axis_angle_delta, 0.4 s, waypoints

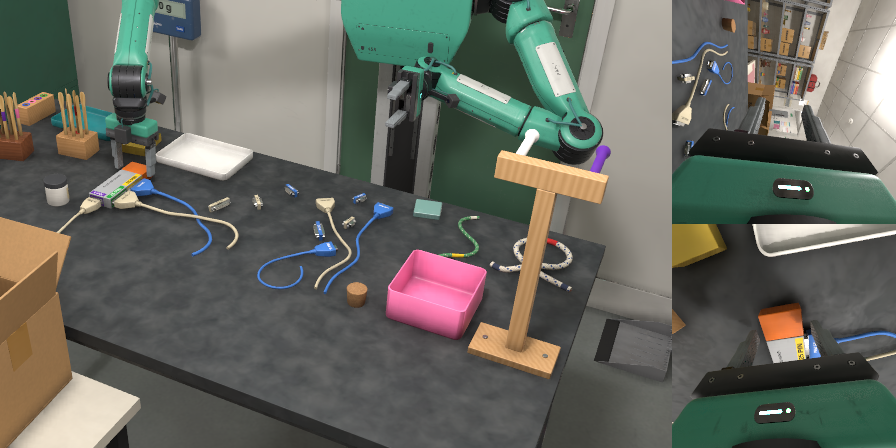R 580 -536 36, 4 0 -100, 16 99 0, 77. L 499 41 234, 98 -21 0, 0 -1 100, 55. Camera 2146 279 1003, -82 -17 -54, -23 97 4

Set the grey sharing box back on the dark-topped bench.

right position: -2.9 -0.1 8.0; rotation: -0.02 0.99 -0.10 0.1
left position: 0.0 0.0 0.0; rotation: -0.99 -0.14 0.00 0.1
